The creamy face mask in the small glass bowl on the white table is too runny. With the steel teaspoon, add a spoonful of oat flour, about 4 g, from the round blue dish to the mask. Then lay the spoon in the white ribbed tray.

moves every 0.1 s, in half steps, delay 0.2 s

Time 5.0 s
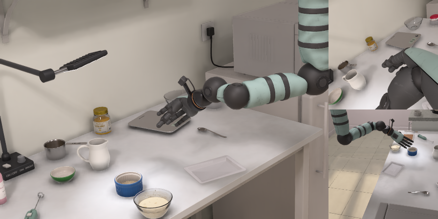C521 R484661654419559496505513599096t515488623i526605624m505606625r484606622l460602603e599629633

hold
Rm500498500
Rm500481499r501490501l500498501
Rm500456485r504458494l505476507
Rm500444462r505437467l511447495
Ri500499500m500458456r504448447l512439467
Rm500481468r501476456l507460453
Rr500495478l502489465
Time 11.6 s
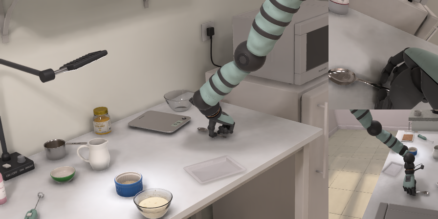C521 R534714735484597519580501560002t516533609i522556610m505543575r489540566l473537560e557616660

Rt500500499i500499500
R500500500t501506497i500494496m500500498r500500498l500500498
Rt502513493i499489491m500500497r500500497
Rt502516492i499486490m500500497l500500497
R500500500t502511495i499490494m500500497r500500497
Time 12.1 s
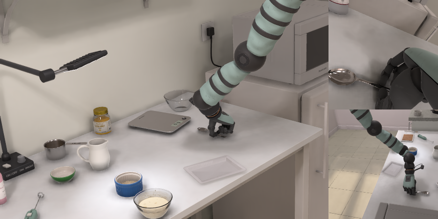C521 R534714735484597519580501560000t515535608i521552610m505544574r489540566l473537560e557616660

R501494499i499491494m500500497r500500497l500500498
R501482499500498500500m500500497l500500498
R499466499500496500500t502508495i499493495m500500497r500500497l500500498
R497454497500492500500t502505497i499496497m500500497r500501498l500501498
R493446493501482501500t502501499i500499499m500500499r500501499
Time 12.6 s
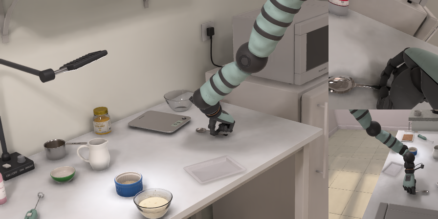C521 R534712735484597519580501560000t514537608i521550608m505544569r489540561l473538556e559617658

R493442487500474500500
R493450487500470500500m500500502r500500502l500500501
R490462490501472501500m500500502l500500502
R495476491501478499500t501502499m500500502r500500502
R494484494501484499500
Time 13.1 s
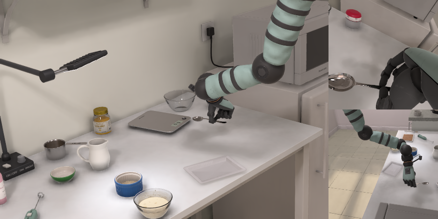C521 R533699733481597516570502572000t515536608i521551608m505544567r488541560l473538554e570624649

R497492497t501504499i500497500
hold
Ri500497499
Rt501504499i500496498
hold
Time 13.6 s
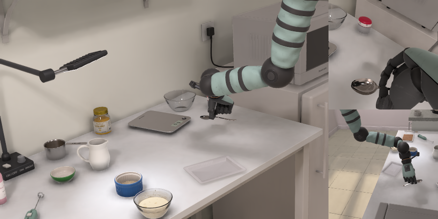C521 R532694731479597514558501581000t516537608i521550609m505544570r489541562l473538556e575625645

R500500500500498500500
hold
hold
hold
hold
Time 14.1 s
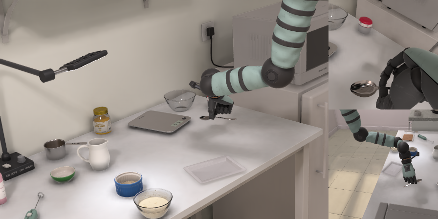C521 R532694731479597514557501582000t515538608i521550610m505544570r489541562l473538556e575625645

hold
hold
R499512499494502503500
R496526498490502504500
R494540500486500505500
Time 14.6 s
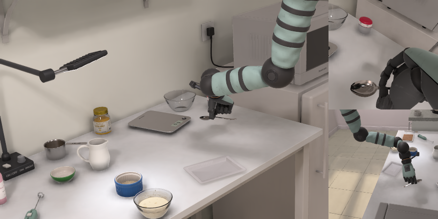C521 R532694731479597514557501582000t515538608i521550610m505544570r489541562l473538556e575625645

R496550498483500505500
R496548498484500504500
R496540498490500504500
R499530499494500503500
R500522500
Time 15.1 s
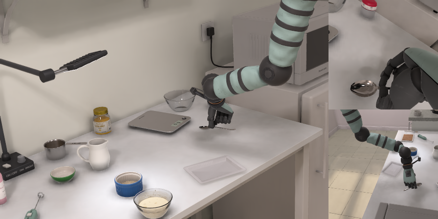C521 R530705730475597502558514580000t515538608i521550610m505544570r489541562l473538556e574624649

R499516501499500501500
R500516500
hold
hold
R500500500
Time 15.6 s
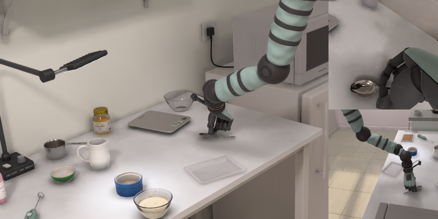C521 R530711730474596499558517580000t515538608i521550610m505544570r489541562l473538556e573624651

hold
Rt501503499i500497498
Rt500501499i500499499
Rt500499500i500501500
hold
Rt500498500i500501500
Ri500502500
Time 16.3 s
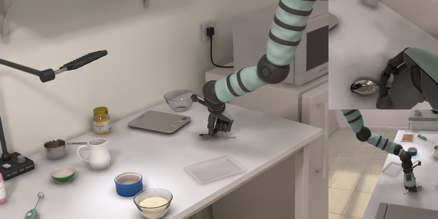C521 R530712730474596499558517580000t515538608i521550609m505544570r489541562l473538556e573624651

Rt500496500i500503500
Rt500493500i501509500m500500501r500500501l500500501
Rt500490501i501512500m500500503r500499503l500499502
Rt500491500i501512500m500500504r500499503l500499503
Rt500495500r500499503
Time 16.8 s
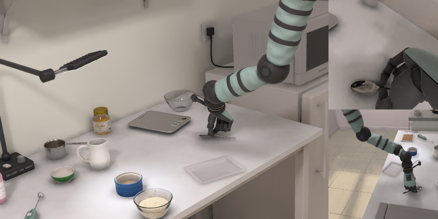C521 R530712730474596499558517580001t515533608i522555609m505544570r489541562l473538556e573624651

Rt500499500i500503500
Rt500501500m500500501
hold
R503500500
R511500497504494499500
R521500496511486497500
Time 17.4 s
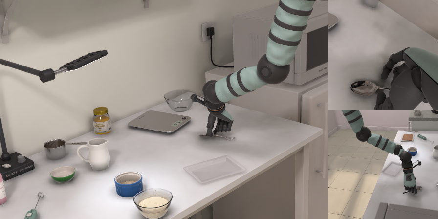C521 R530712730474596499558517580014t515526608i523566610m505543574r489540566l473537559e573624651

R534504492516480496500
R540504492518476496500
R534506492516480496500
R523506495513486499500
R510502499
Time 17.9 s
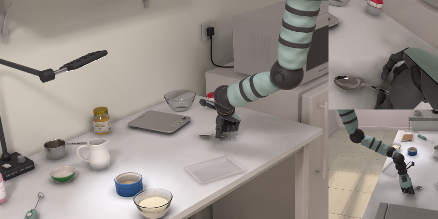C521 R538712729476597506544505589013t515526608i523566610m505543574r489540566l473537559e582627644

R507502499503498500500
hold
hold
R499504496500506500500
R499506493500510500500
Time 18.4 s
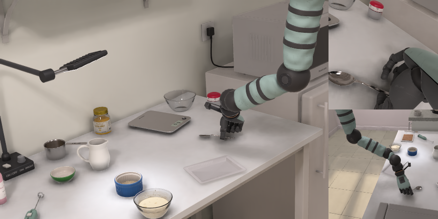C521 R540713729476597510540501592013t515526608i523566610m505543574r489540566l473537559e586628640

R499504496500508500500
hold
hold
hold
Rt500502500i500498500
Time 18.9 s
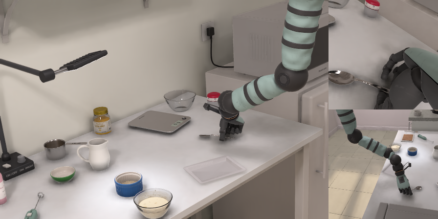C521 R540714728477597511545501589013t515526608i523566610m505543574r489540566l473537559e584627641

Rt500505500i499495500
hold
Ri499495500
Rt500502500i499495500
Rt500502500i499495500
Rt500502500i499495500
Rt500503500i499495500
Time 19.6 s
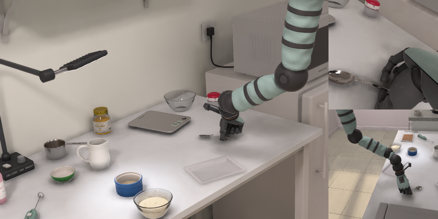C521 R540714728477597511545501589005t515531608i522559610m505543574r489540566l473537559e584627641

Rt500504500i499495500
Rt500504500i499495500
Rt500504500
Rt501503498i500496497
Rt501504497m500500498r500500498l500500499
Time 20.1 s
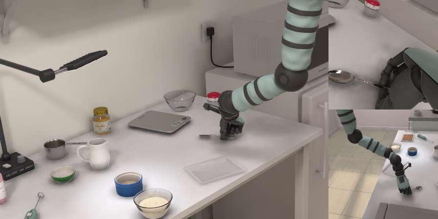C521 R540714728477597511545501589000t515535609i521552610m505543574r489540566l473537559e584627641

R499494499t501505498i500495497m500500497l500500498
R499482499500498500500r500501498
R499466499500496500500t501505499m500500498r500501498
R497454497500492500500
R493446493500482500500
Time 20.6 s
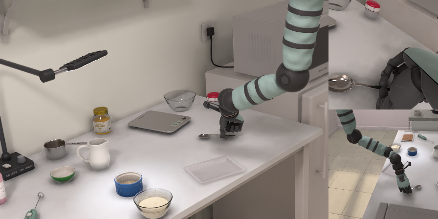C521 R540711727477597511544501590000t515536609i521551610m505544571r489540564l473537557e585628640

R492442491500474500500
R490450490500470500500
R490462490500472500500
R493474490500478500500
R494484494500484500500
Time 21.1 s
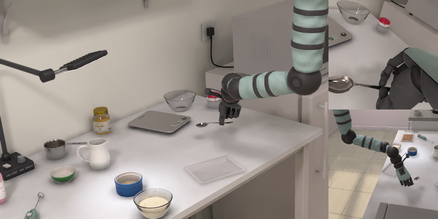C521 R537697725475597506525501597000t515536609i521551610m505544571r489541563l473537557e593629634

R497492497
R500498500499498501500
hold
hold
R487500490503494500500
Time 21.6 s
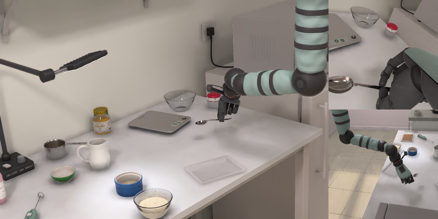C521 R537694724475597503515501599000t515536609i521551610m505544571r489541563l473537557e595629631

R474498478504488499500
R458496465503480497500
R444494456506472497500
R436494448507468496500
R432494443507466496500
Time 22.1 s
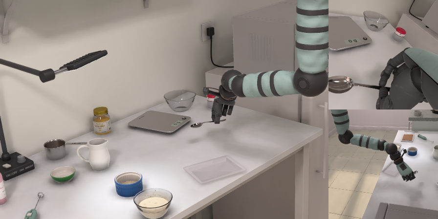C521 R531694720476597502506499600000t515536609i521551610m505544571r489541563l473537557e596629631

R430494445507464496500
R433494445507464496500
R432494446509464497500
R433494448509464497500
R436494448507464496500
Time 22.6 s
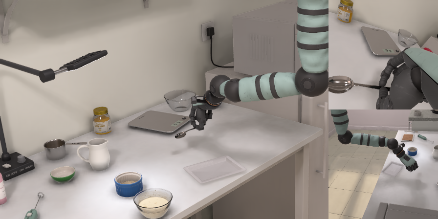C521 R511692703480598502470491595000t515536609i521551610m505544571r489541563l473537557e597629630

R436492448507464496500
R435494446507464496500
R436496448507464496500
R436494448507464496500
R436492448507464496500
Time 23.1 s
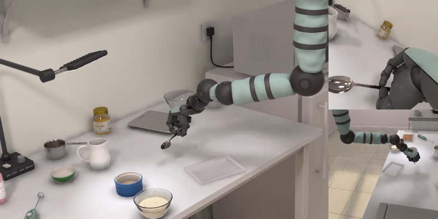C521 R493690688483598504439487578000t515536609i521551610m505544571r489541563l473537557e594629632

R435494446507464496500
R435494446507464496500
R435494446507464496500
R435494446507464496500
R432494443506464497500
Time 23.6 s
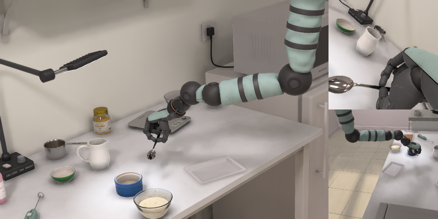C521 R476689674486599506416485552000t515536609i521551610m505544571r489541563l473537557e586628634

R432492443506466497500
R436492448507468496500
R442494453507470496500
R457496464503478497500
R472498477501486499500
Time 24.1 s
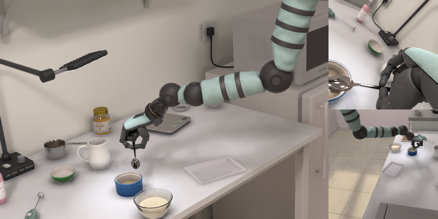C521 R458687659487599509403486522000t515536609i521551610m505544571r489541563l473537557e572626636

R487500490
hold
R501500499
hold
R500500500501500501500
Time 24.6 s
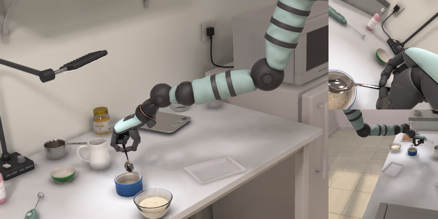C521 R452687655488599509402487512000t515536609i521551610m505544571r489541563l473537557e566624636

R500496500510500502500
R500492500521500502500
R501490499530502502500
R501488499534504504500
R502488496537502506500
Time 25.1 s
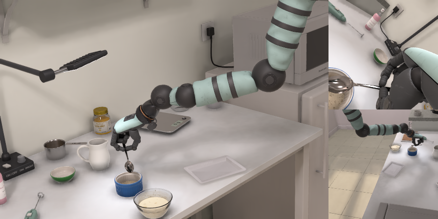C521 R452685655486597520402484511000t515536609i521551610m505544571r489541563l473537557e567624635

R500490494538502505500
R502494493537504504500
R499496490538504505500
R502502490537502504500
R502506490535502505500
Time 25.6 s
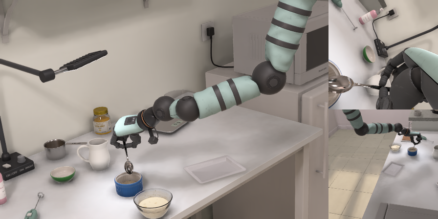C521 R452682655483584551403476507000t515536609i521551610m505544571r489541563l473537557e566624628

R502518493532502505500
R503530492525502503500
R502534496516502502500
R501532499503500500500
R501528504489500497500
